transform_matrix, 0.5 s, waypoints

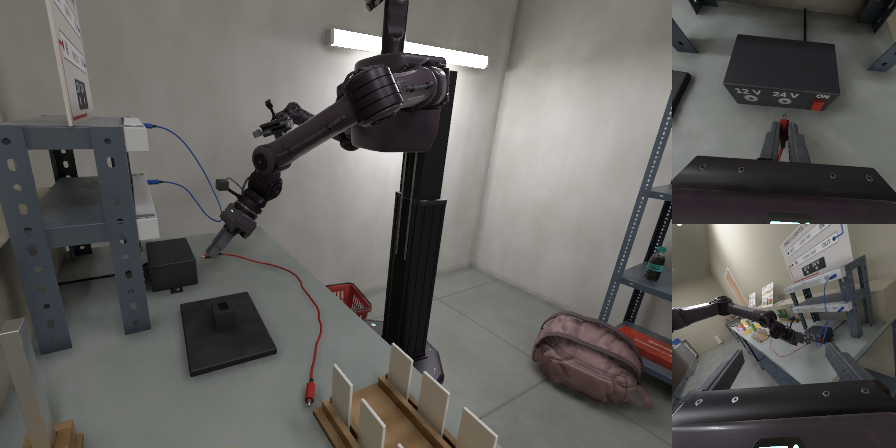R 375 -247 305, 40 91 -7, 86 -40 -32, 110. L 616 180 39, 65 8 -76, 13 -99 0, 11. Base. Camera 651 1008 374, -38 -87 -31, -92 38 4
right matrix: 0.322 0.857 0.403 0.375 -0.070 -0.403 0.913 -0.247 0.944 -0.322 -0.070 0.305; gripper: 0.110
left matrix: 0.750 0.132 0.648 0.616 0.101 -0.991 0.085 0.180 0.654 0.002 -0.757 0.039; gripper: 0.011
base: 0.000 0.000 0.000

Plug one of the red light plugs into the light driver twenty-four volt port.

right matrix: 0.321 0.857 0.403 0.375 -0.069 -0.403 0.912 -0.248 0.944 -0.321 -0.071 0.305
left matrix: 0.750 0.133 0.648 0.615 0.102 -0.991 0.085 0.181 0.654 0.002 -0.757 0.038; gripper: 0.000
